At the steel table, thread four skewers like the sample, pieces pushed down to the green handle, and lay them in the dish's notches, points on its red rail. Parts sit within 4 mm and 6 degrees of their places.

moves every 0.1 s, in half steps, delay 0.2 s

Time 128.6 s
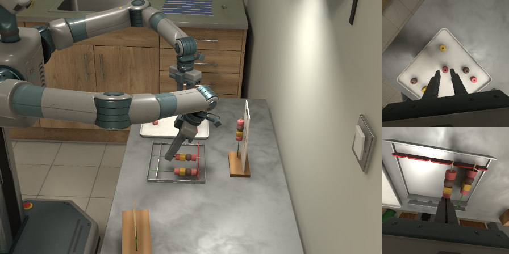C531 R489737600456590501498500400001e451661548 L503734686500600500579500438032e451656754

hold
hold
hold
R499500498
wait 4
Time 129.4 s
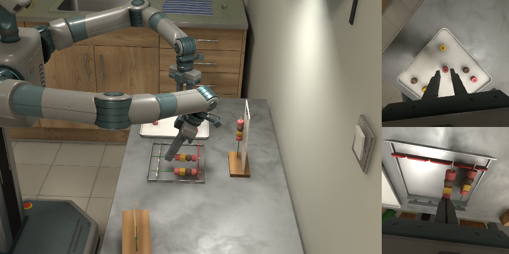C531 R489737599456590501498500400001e451661549 L502734686500600500579500438032e451656754

R497510499
R497522499
R497530499e508516512
R497528499
R497518499
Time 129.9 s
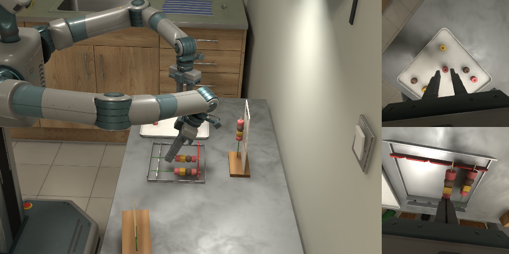C531 R489739599456590501498500400001e451662549 L502734686500600500579500438032e451656754

hold
hold
hold
R497500499500500500522
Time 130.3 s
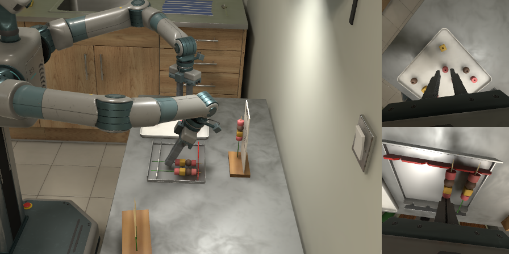C531 R489742599455589501498500400001e451663549 L502734686500600500579500438032e451656754

hold
hold
R498498501
R498484501501500497500
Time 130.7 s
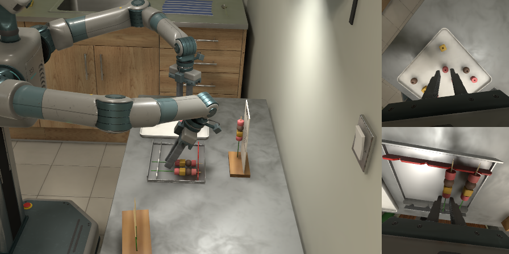C531 R489743599455589501498500400023e451664549 L503734686500600500579500438032e451656754

R500458500501500493500
R499432489501500479500
R494414470499498462500
R483422435500498446500
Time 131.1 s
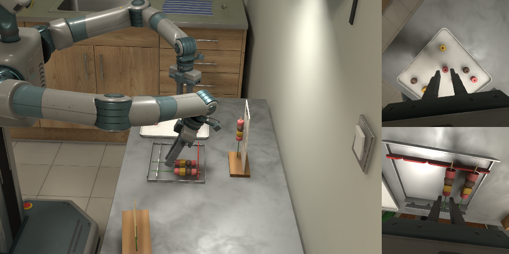C531 R489740599457590501498500400023e451662548 L503734686500600500579500438032e451656754

R467448395501498439500
R456474368502498436500
R448490354502498436500e338498326
R447494350502496436500e321518337
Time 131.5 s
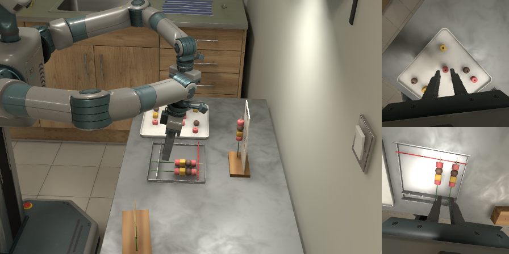C531 R487729590481598501499500400023e439651531 L502734686500600500579500438032e451656754

R445494351502496436500
R444492354501496439500
R446490357500498442500
R448488361501498444500e280584414
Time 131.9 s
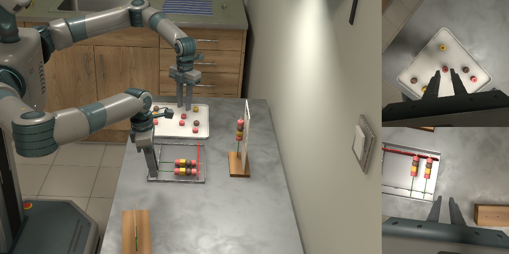C531 R478728562522597502501502400023e410652501 L502734686500600500579500438032e451656754

R449488364501498444500
R448488365501498444500
R448488365500498442500
R447490363500498442500
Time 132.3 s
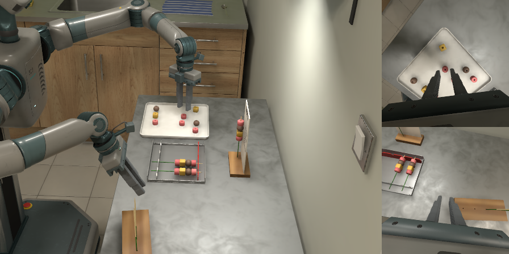C531 R470726539553585504503502400023e373666484 L502734686500600500579500438032e451656754

R450494362500498442500e287592536
R456502363498498443500e313576547
R466508378499500449500e360558546
R475514403500500460500e408534535
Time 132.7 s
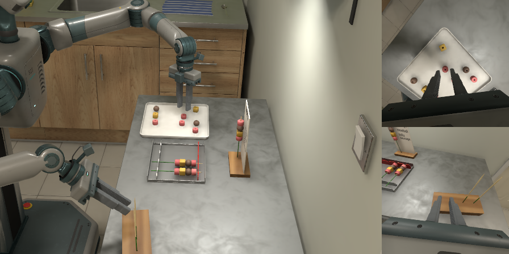C531 R462725516577563506506502400023e334683484 L502734686500600500579500438032e451656754

R486510437500500473500
hold
hold
hold
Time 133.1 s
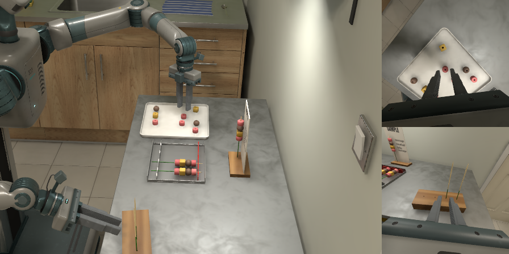C531 R459727501589545506507500400023e315691490 L502734686500600500579500438032e451656754

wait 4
R497496504
hold
hold
hold
R515504504 L498522501
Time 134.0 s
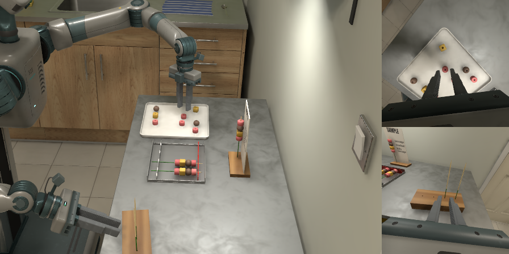C531 R459727500590544506506500400023e313691491 L502734686500600500579500438032e451656754

R534512505 L496544502
R552516505 L497562504
R558518504 L499560503
R555512506 L499542503
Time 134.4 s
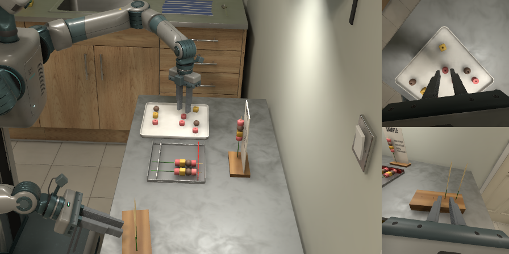C531 R462729501590544506506500400023e316691490 L502738686500600500579500438032e452658754

R547506503
R529500503
R514498502
hold
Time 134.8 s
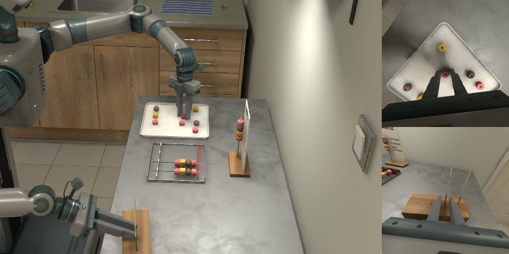C531 R470731501590544506506500400023e326691487 L502745686500600500579500438032e452663754

hold
hold
R498496501500500500476 L498498501500500500488
hold
hold
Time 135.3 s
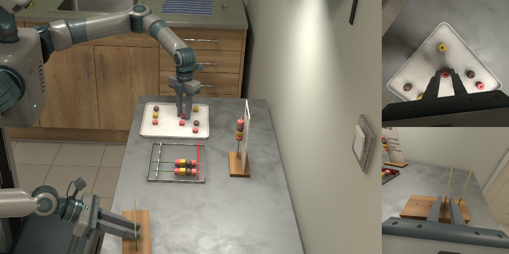C531 R472731501590544506506500400023e328691486 L502745686500600500579500438032e452663754

hold
R499494503
R497474504 L498486501
R497452504 L498474501
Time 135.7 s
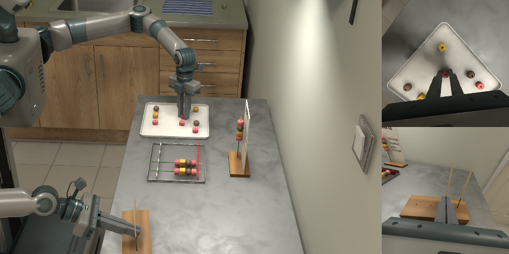C531 R472731501590544506506500400001e328691486 L502745686500600500579500438022e452663754

R498434505 L498462501
R500428513 L498458501e498476496
R508438547500494500500 L497454495e500472491
R516452586499486498500 L497450486
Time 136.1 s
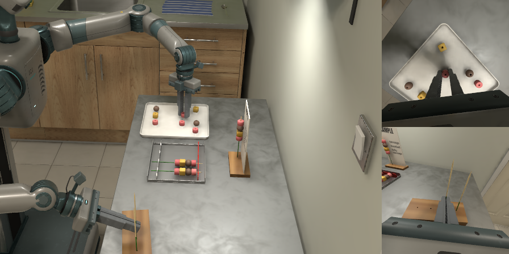C531 R472725501590544506506500400001e327690486 L502742686500600500579500438022e452661754

R525470624499478498500 L496446479
R528484649499472498500e571474485 L497444477
R530492666500470500500 L495444473
R531498673500470500500 L495448469
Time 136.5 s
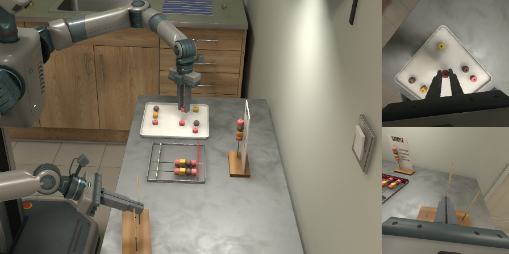C531 R474718509589544509511500401001e332687485 L502735685501600500579500438022e452656752

R532500674500470500500 L494450462
R530502675500470500500 L494454461
R530502675500468500500e642438502 L494454458e505488475
R528502676500468500500 L494454458e510474457
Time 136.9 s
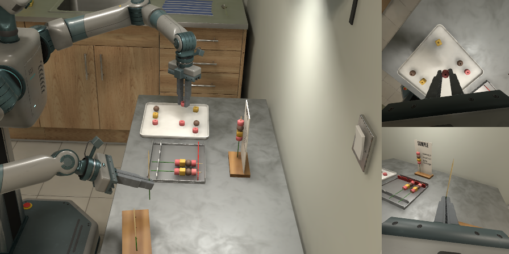C531 R480717540586544525528500404001e347680482 L502725679500600500579500438022e453652749

R529504678500468500500 L494454456e507470456
R530502684500468500500e663478530 L494452454
R529502678500470500500e660500542 L494454456498502501500
R528502676502470499500e652520549 L494454458
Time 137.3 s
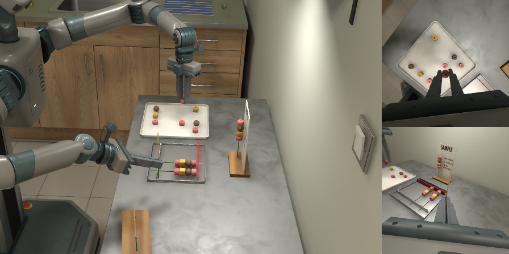C531 R484717564581544538542499409001e370671483 L501719673500600500579500438022e454648743

R528502674502470499500e650528558 L493454459
R528500672502470499500e642534569 L494454456500500500500
R528500672500470500500 L494454456
R527502673500470500500 L494458456
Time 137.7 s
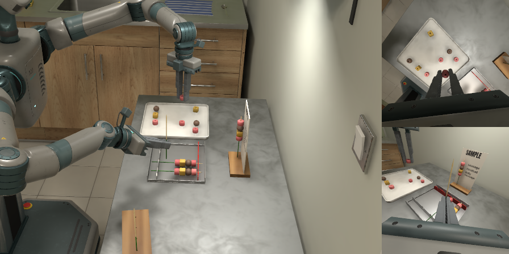C531 R490718597572544553559500419001e396672491 L501711664500600500578500438022e455644736

R525506669502470499500e631512595 L494462456
R524518658502470499500e616516596 L494466454
R517544617e583546575 L494470454e504488451
R509568572499488498500e543586550 L493472454
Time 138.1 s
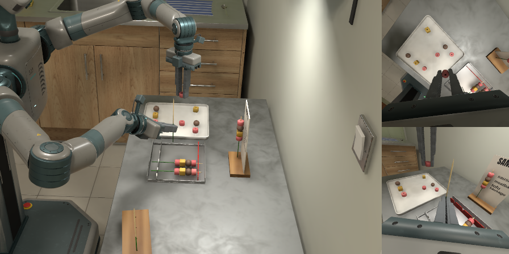C531 R494719622563544563571500429001e419676505 L500705657500600500578500438022e455640729

R502576530e512600523 L493480459
R500560509e494592510 L494484462
R498534501 L494490465
R498516501 L495494471
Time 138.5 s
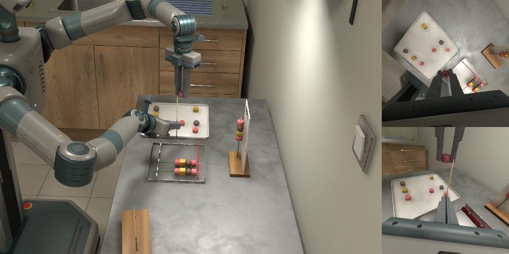C531 R497728641556544570578500438001e429686515 L500700649500600500578500438022e456637722

L495496480
hold
L499498498
hold
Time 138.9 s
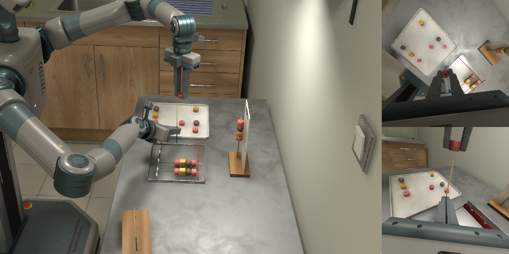C531 R497733641556544570578499438001e427693515 L499698644500600500578500438022e456637717

hold
hold
L487498491
L478500480
